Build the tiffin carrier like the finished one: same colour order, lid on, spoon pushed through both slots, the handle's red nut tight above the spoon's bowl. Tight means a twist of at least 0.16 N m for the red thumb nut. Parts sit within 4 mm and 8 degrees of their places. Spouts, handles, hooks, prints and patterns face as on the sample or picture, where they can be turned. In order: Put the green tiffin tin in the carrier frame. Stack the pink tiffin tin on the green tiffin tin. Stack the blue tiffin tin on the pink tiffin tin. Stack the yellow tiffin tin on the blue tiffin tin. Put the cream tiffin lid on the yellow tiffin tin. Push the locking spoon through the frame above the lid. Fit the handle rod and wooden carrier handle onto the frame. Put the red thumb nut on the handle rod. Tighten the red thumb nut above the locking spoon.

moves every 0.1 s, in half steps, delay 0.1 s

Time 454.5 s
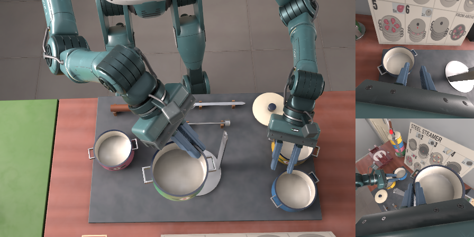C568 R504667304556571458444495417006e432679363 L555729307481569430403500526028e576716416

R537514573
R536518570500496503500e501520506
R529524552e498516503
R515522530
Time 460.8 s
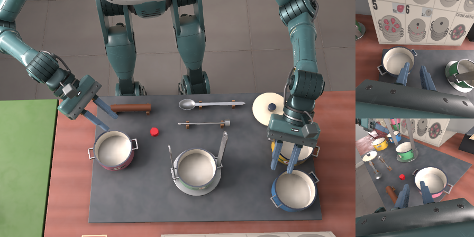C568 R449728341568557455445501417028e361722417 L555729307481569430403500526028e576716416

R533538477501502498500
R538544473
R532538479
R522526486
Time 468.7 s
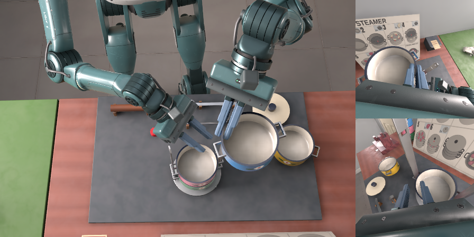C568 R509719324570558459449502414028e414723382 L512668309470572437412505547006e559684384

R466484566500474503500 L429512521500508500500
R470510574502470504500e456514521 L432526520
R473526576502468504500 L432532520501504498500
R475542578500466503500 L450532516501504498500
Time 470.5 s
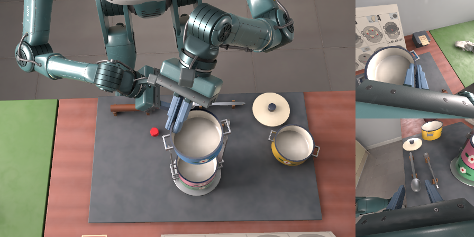C568 R494734360578563500500501400052e390728394 L490678315467572439415505552006e550691383

L500526500
L500522500
L504514501
L506510502
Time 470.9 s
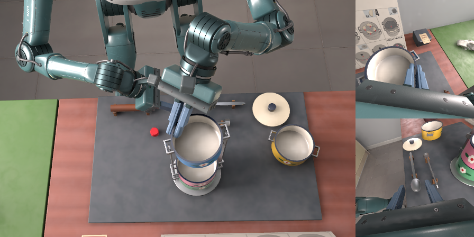C568 R494734360578563500499501400052e390728394 L490684315467572439415505552006e551695384

L504512501499500509500
L502522501497500515500
L500538500
L497552500
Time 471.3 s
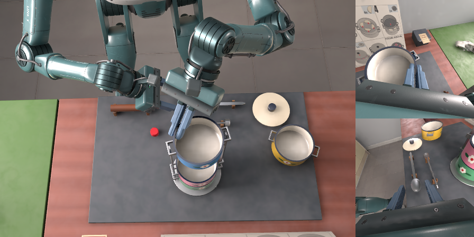C568 R494734360578563500499501400052e390728394 L491687315463569438415501552006e553699387

L497568500500500500500
L500582500e506552533
L502586501e503552537
L500584500
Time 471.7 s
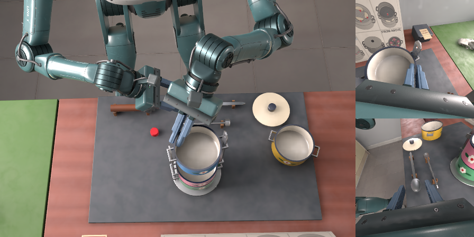C568 R494734360578563500499501400052e390728394 L491702315462569438415500552006e554708392

L500566500
L500550500
L500532500
L500520500
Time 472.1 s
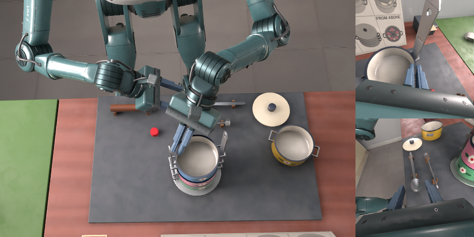C568 R494734360578563500499501400052e390728394 L491717316462569438415500552006e555715398

L500512500
L500506500500500500522
hold
hold
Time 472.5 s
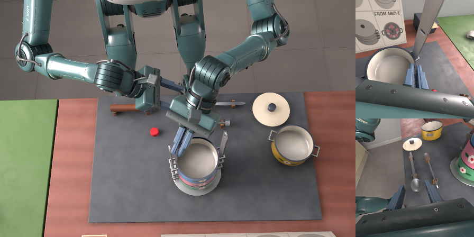C568 R494734360578563500499501400052e390728394 L491719316462569438415500552006e555717400

L504502498
hold
hold
hold
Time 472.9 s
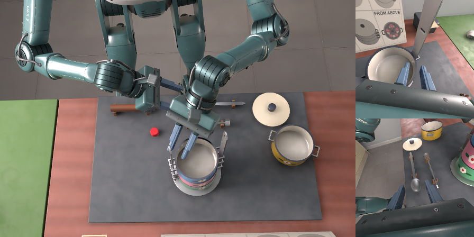C568 R494735360577563500499501400052e390728394 L491720316462569438415500552028e555717400

hold
hold
L504486505
L508468513
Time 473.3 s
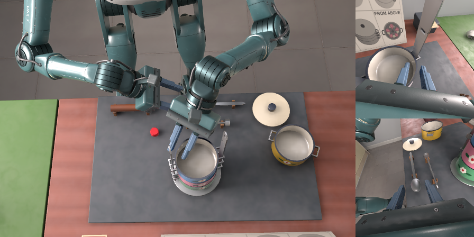C568 R494734360577563500499501400052e390728394 L491720316462569438415500552028e555717400

L516448526499502502500
L523440536499504502500
L538458551497508500500
L547482562497512500500
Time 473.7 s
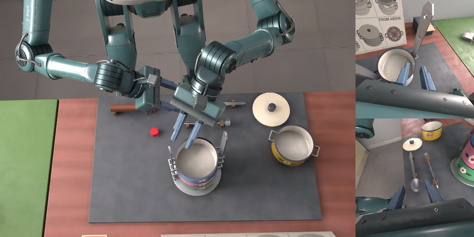C568 R494734360578563500500501400052e390728394 L494710321461568438415499553028e559714400

L549504562499514502500
L549514552498514503500e551516563
L563522542496516502500e556514576
L580528536496520502500e562504585
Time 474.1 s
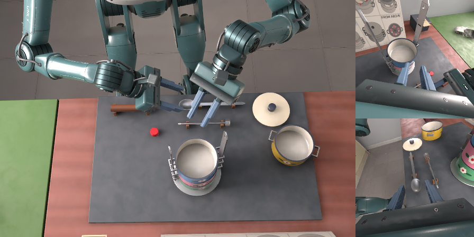C568 R494734360578563500500501400052e390728394 L505709333454566441421500561028e571716411

L592532528497520505500
L594532520497520505500
L594532512497520505500
L596534509495520504500
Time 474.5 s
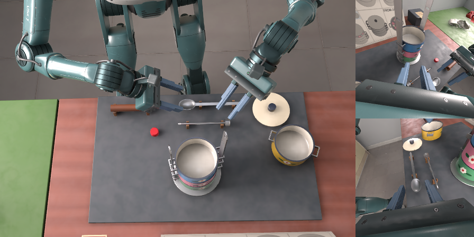C568 R494734360578563500500501400052e390728394 L523715340444563446430500572028e583715429

L596534506495520504500
L595532504498520503500e509496521
L594532502498520503500
L592532501498520503500
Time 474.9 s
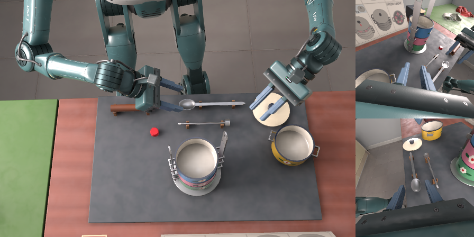C568 R494734360578563500499501400052e390728394 L544722341435559453442499581028e588713438

L590532500498516503500
L582528499496512502500
L562522499497508500500
L540514502500506500500
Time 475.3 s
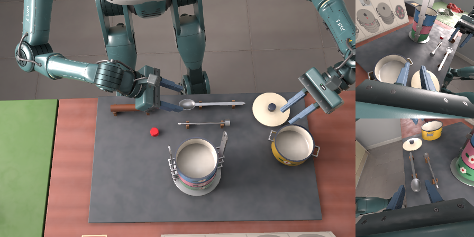C568 R494734360578563500499501400052e390728394 L563729342427556461452500588028e589711436

L519508501
hold
L500500500
hold
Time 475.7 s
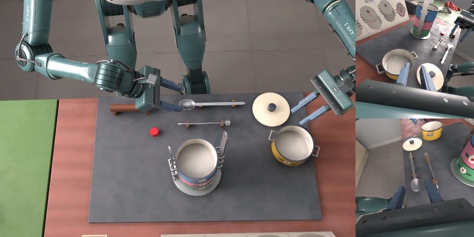C568 R494734360578563500499501400052e390728394 L569731342426556463454499589028e589710434

L498502499
L489512492
L476522488
L464534482
L459542478
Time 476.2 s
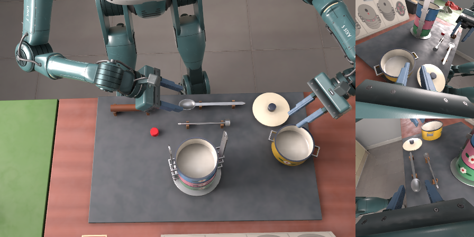C568 R494734360578563500499501400052e390728394 L566733341426556463454499589028e588711433

L465536480
L475524487
L487510494
hold
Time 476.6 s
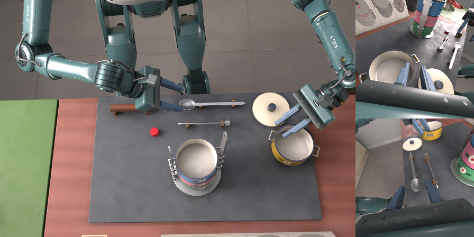C568 R494734360577563500499501400052e390728394 L559740337426556463454499589028e584715430

hold
L502500501500500500472
hold
hold
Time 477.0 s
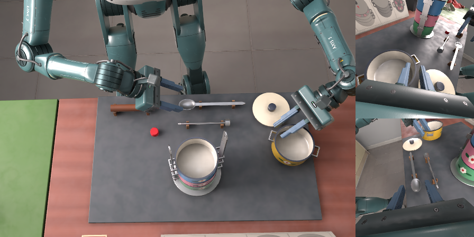C568 R494734360578563500499501400052e390728394 L559741337426556462454500589020e584715430

hold
hold
hold
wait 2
L498482499498498499500
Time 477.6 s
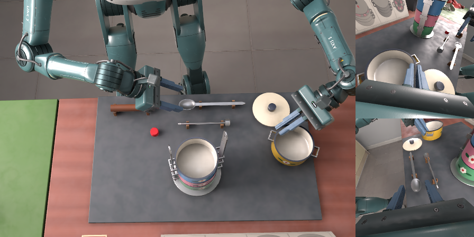C568 R494734360578563500499501400052e390728394 L559741337426556463454499589007e584715430

L494462498
L482436495498494499500e507492500
L473420490500490500500
L465408487498488499500
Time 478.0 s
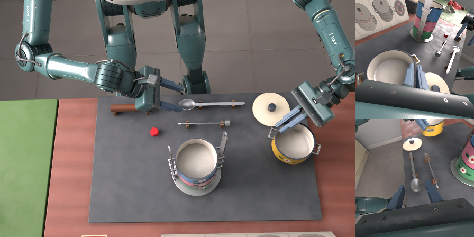C568 R494735360577563500499501400052e390728394 L557733336427556461452500588007e585714431

L459404486498486499500
L454402485498484499500
L453398484498480499500
L454400485498480499500e499476463
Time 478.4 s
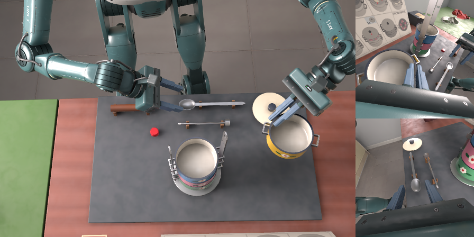C568 R494734360577563500499501400052e390728394 L548713333433557453443501582007e588709428

L453400484498482499500
L450400484500482500500
L448404483501482498500
L442406481500482497500
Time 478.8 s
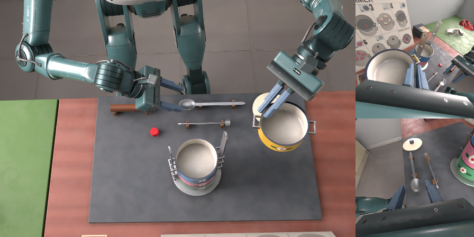C568 R494734360577563500499501400052e390728394 L538691329441558443432502573007e587703419

L436412479500482497500
L428420477498480499500
L420432475498480499500
L414454473498482499500e441466431
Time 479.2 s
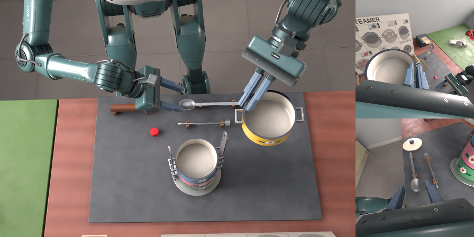C568 R494734360577563500499501400052e390728394 L525672324451559436422504563007e581693403

L414478473500484497500e435478440
L420500475501486498500e440488453
L427514475500486500500e451494465
L427524475500488500500e450500470
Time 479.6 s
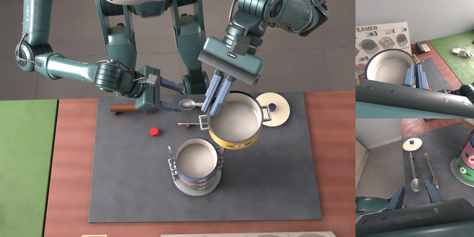C568 R494734360578563500499501400052e390728394 L506667319460560430415505553007e568687390

L427528478498490499500
L444530485
L467528491500496500500
L488518496
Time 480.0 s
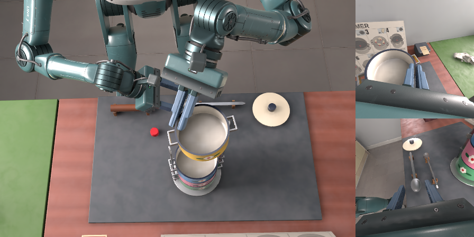C568 R493734360578563500499501400052e390728394 L492672314466560427411506546007e558688385

hold
hold
hold
L500512500500498500500
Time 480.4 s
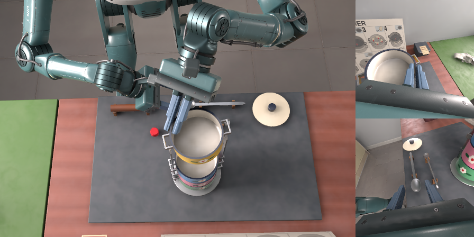C568 R494734360578563500499501400052e390728394 L490675313467560427411505545007e557689385

L501522498500494500500
L501528498
L500530500
L500526500
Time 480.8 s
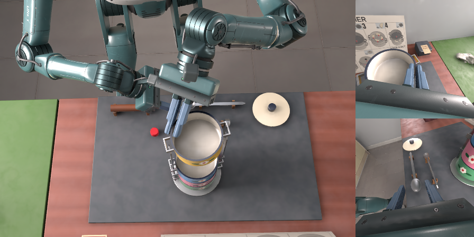C568 R494734360578563500499501400052e390728394 L490680313469560426410505543007e557691386

L500522500
L504514501
L506510502499500502500
L506512502497500508500
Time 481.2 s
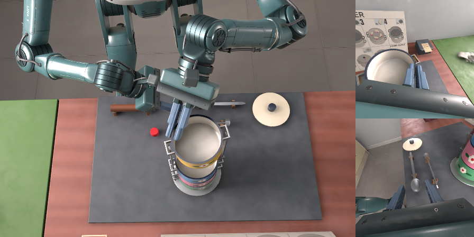C568 R494734360578563500499501400052e390728394 L491684313469560426410505543007e558694387

L502520501498500513500
L500536500
L497552500498500503500
L497566500
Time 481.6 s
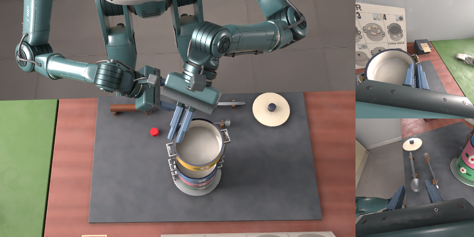C568 R494734360578563500499501400052e390728394 L491690313465557426410500543007e560699390

L500570500500500500500
L500562500
L500546500
L500532500
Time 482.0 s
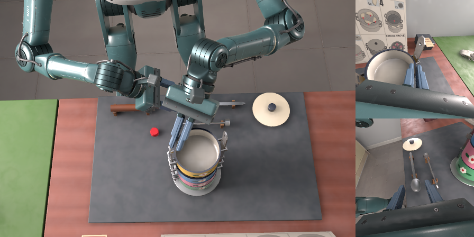C568 R494734360577563500499501400052e390728394 L490704314464556425410500543007e562707396

L502522501
L502512501
L500506500500500500521
hold
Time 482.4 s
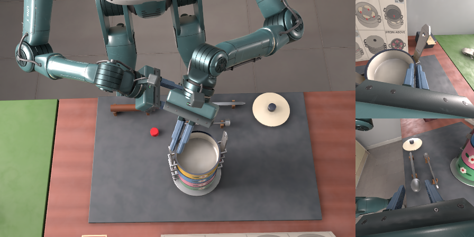C568 R494734360577563500499501400052e390728394 L491708314465556425410500543008e562709398

hold
hold
hold
hold
L503486507
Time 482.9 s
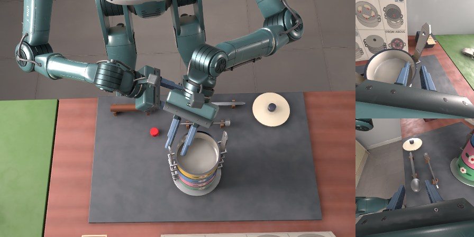C568 R494734360578563500499501400052e390728394 L491708314465556425410500543028e562710398

L508468516
L518450530
L527442538501500498514
L543454543
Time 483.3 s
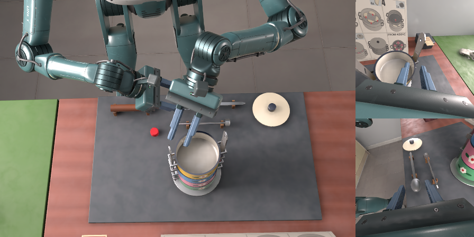C568 R494734360578563500499501400052e390728394 L493700318465556425410500543029e564707398

L557476545503498500500
L564498545504498498500
L565512543504498498500
L571530545504498498500
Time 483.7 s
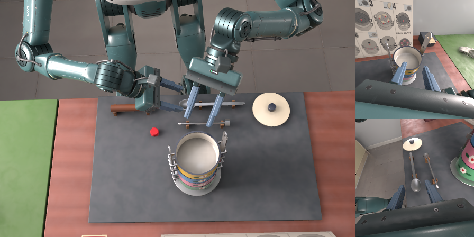C568 R494734360578563500500501400052e390728394 L505696328466558426409500542042e574705403

L577544547504498498500
L580552546505498496500
L580554546505498496500
L577556547506498499500
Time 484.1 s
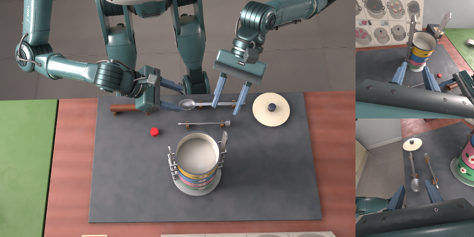C568 R494734360578563500500501400052e390728394 L522705338469561427408501540042e587705421

L575558546506498499500
L574558545504498498500
L574560545505498496500
L575560546505498496500
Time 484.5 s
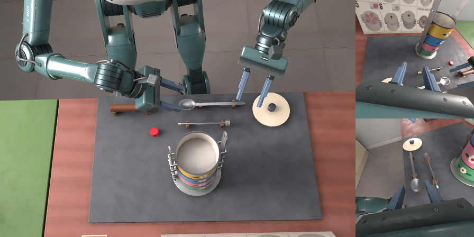C568 R494734360578563500500501400052e390728394 L538718348470564429408501539042e598698444

L577560544506498499500
L569556541504498498500
L562552537
L548540529503498500500
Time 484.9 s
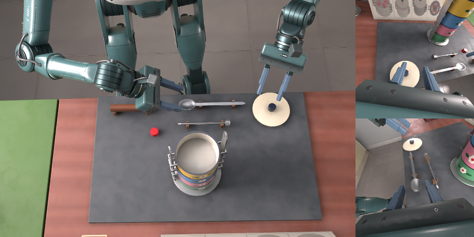C568 R494734360578563500500501400052e390728394 L554730358473567431407501538042e604676458

L532526520
L518512510
hold
hold
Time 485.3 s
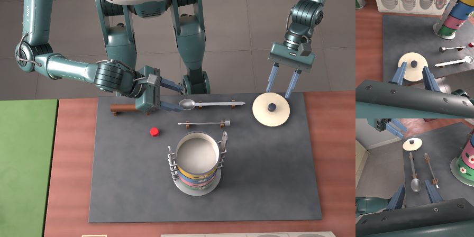C568 R494734360578563500499501400052e390728394 L560735361473567431407501537042e604664460

hold
L496508492
L492520484
L488530475
L487534469
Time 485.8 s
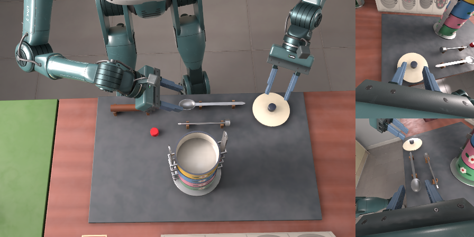C568 R494734360578563500499501400052e390728394 L559737360473567431407501537042e604670460

L488530475
L492522484
L497510490
L500504497
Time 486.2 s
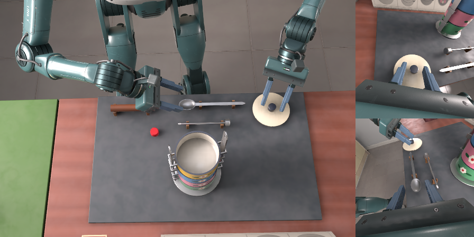C568 R494734360577563500499501400052e390728394 L557743355473567431407500537042e602686458

hold
L500500500500500500460
L500500500500500500460
L500500500500500500460
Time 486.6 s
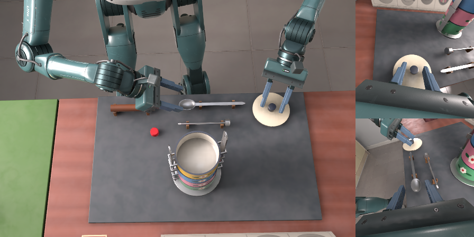C568 R494734360578563500499501400052e390728394 L557744354473568431407501537040e602687458

hold
hold
hold
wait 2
L496482499
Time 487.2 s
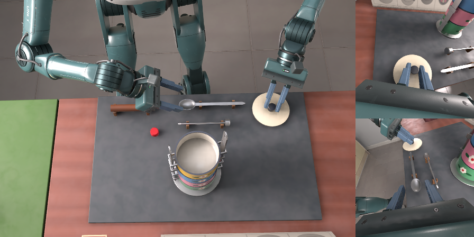C568 R494734360578563500499501400052e390728394 L557744354473568431407501537021e602687458

L490462498
L471444496
L450432494500498500500
L434426490500496500500
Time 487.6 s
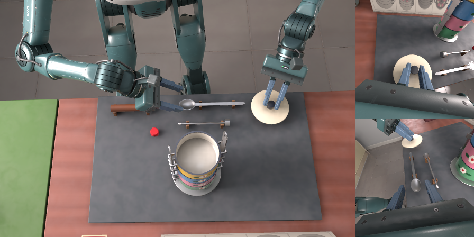C568 R494734360577563500499501400052e390728394 L554737354473568431407501537021e602686457

L425426489500496500500e483558451
L422426489499496502500
L420426488500496500500
L419426487500494500500
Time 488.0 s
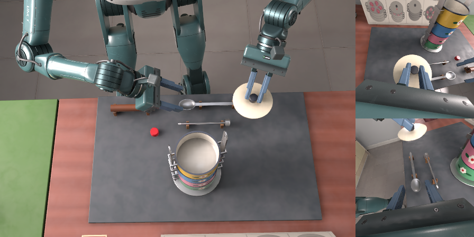C568 R494734360577563500499501400052e390728394 L538721351475567430406500534021e598697447

L417426483
L417428478500496500500
L420430475500494500500
L420432468
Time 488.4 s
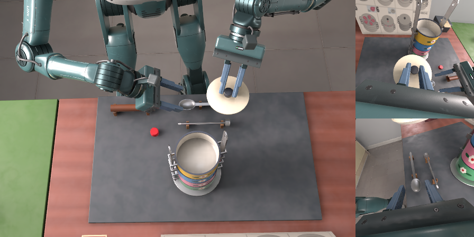C568 R494734360577563500499501400052e390728394 L520705347478567430405500531021e587706421

L424438459498496499500
L439456447500496500500
L457474440499496502500
L471488430
